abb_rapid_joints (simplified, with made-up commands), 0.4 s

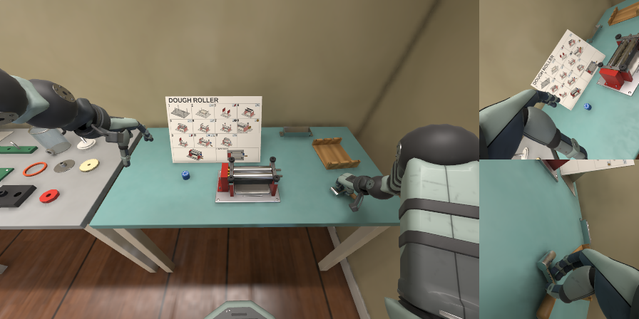R joints 119 16 -33 94 -36 16 -49, 540 -435 878, 13 -32 -94, 92 39 0, 14, tips 13 26 104, 20 53 105, 5 52 105, -8 34 56. L joints 164 48 41 113 58 -18 -39, 477 253 1172, 0 0 -100, -98 18 0, 81, tips 12 9 104, 20 -88 105, 5 -88 106, -8 -34 55. Torso joints 744. Base. Camera 136 -2 1479, 70 -1 -72, -2 -100 0
T_ROB_R: MoveAbsJ [118.9,16.4,-32.8,94.3,-35.5,16.0,-49.1], v10, fine, tool0;
T_ROB_R: g_MoveTo 14.5;
T_ROB_R: Set_thumb [12.7,25.5,104.3];
T_ROB_R: Set_index [19.8,53.5,105.2];
T_ROB_R: Set_middle [5.2,51.7,105.5];
T_ROB_R: Set_ring [-8.1,34.0,55.6];
T_ROB_L: MoveAbsJ [164.3,47.7,41.1,112.9,57.7,-18.4,-38.9], v10, fine, tool0;
T_ROB_L: g_MoveTo 80.6;
T_ROB_L: Set_thumb [12.2,9.2,103.6];
T_ROB_L: Set_index [20.1,-87.9,104.5];
T_ROB_L: Set_middle [5.4,-88.2,105.8];
T_ROB_L: Set_ring [-8.2,-33.7,55.1];
Set_torso [744.4];
Set_base [0.0,0.0,0.0];

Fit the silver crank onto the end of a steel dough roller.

T_ROB_R: MoveAbsJ [118.3,16.5,-32.6,93.9,-35.6,16.2,-49.2], v10, fine, tool0;
T_ROB_R: g_MoveTo 1.0;
T_ROB_R: Set_thumb [12.7,31.9,104.4];
T_ROB_R: Set_index [19.9,46.0,105.2];
T_ROB_R: Set_middle [5.2,42.6,105.5];
T_ROB_R: Set_ring [-8.1,34.0,55.9];
T_ROB_L: Set_thumb [12.3,9.1,104.2];
T_ROB_L: Set_index [20.0,-87.9,105.0];
T_ROB_L: Set_middle [5.4,-88.1,105.7];
T_ROB_L: Set_ring [-8.2,-33.8,55.1];
